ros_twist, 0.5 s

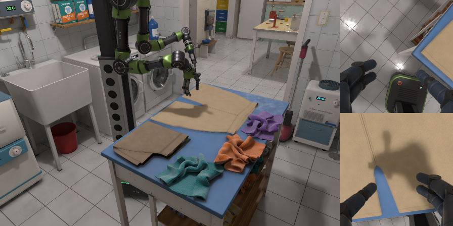R 441 -200 992, 17 0 -99, -56 -82 -10, 66, tips 0 -42 145, 12 41 147, -12 41 147. L 409 300 993, 31 0 -95, 16 -99 5, 66, tips 0 42 146, 12 -41 147, -12 -41 147. Base. Camera 555 -1559 1638, -16 85 -51, 98 17 -3

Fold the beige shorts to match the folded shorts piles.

right_twist: {linear: {x: 0.001, y: 0.002, z: 0.000}, angular: {x: 0.00, y: 0.00, z: 0.00}}
right_gripper: {position: 0.066}
right_thumb: {thumb_x: 0.000, thumb_y: 0.000, thumb_z: 0.000}
right_index: {index_x: 0.000, index_y: 0.000, index_z: 0.000}
right_middle: {middle_x: 0.000, middle_y: 0.000, middle_z: 0.000}
left_twist: {linear: {x: 0.001, y: 0.002, z: -0.001}, angular: {x: 0.00, y: 0.00, z: 0.00}}
left_gripper: {position: 0.066}
left_thumb: {thumb_x: 0.000, thumb_y: 0.000, thumb_z: 0.000}
left_index: {index_x: 0.000, index_y: 0.000, index_z: 0.000}
left_middle: {middle_x: 0.000, middle_y: 0.000, middle_z: 0.000}
cmd_vel: {linear: {x: 0.220, y: 0.127}, angular: {z: 0.010}}
